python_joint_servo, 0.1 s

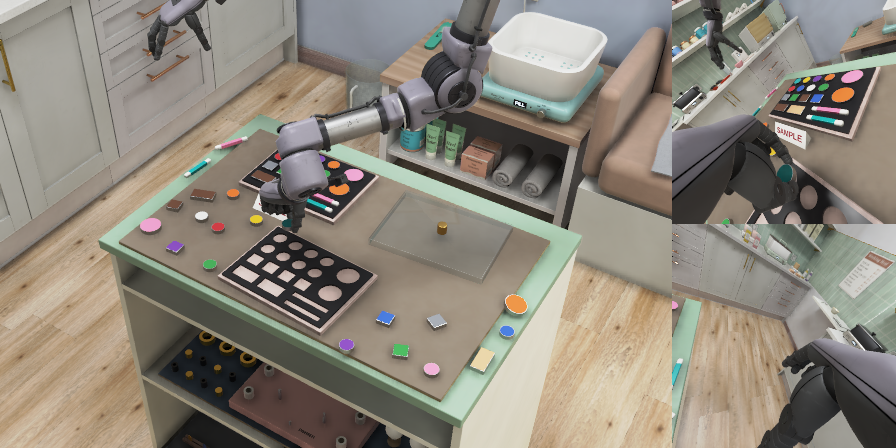R joints 10 9 89 9 -62 0, 544 -328 211, 0 0 -100, 100 0 0, 96, tips 15 -12 123, 26 105 124, 5 106 125, -16 106 122, -40 102 103. L joints 8 2 74 39 -78 -87, 419 179 74, -1 0 -100, -18 98 0, 10, tips 15 -29 124, 22 -64 125, 5 -43 68, -12 -41 60, -27 -39 55. Torso joints 693. Base. Camera 725 1492 1222, -22 -73 -65, -96 29 0
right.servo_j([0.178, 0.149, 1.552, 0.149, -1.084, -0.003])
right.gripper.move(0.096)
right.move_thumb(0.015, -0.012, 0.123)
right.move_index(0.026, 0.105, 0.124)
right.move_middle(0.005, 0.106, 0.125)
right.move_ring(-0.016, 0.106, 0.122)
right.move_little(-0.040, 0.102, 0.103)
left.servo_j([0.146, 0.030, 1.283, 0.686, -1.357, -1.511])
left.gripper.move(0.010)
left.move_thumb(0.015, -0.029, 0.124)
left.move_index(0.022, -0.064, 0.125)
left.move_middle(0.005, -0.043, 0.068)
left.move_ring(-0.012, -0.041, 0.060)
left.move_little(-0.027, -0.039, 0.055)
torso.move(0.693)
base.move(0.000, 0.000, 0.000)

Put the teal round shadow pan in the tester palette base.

right.servo_j([0.177, 0.149, 1.553, 0.151, -1.085, -0.003])
left.servo_j([0.240, -0.010, 1.100, 0.658, -1.275, -1.559])
left.gripper.move(0.000)
left.move_thumb(0.015, -0.035, 0.123)
left.move_index(0.021, -0.058, 0.123)
left.move_middle(0.005, -0.044, 0.066)
left.move_ring(-0.012, -0.041, 0.059)
left.move_little(-0.027, -0.039, 0.054)
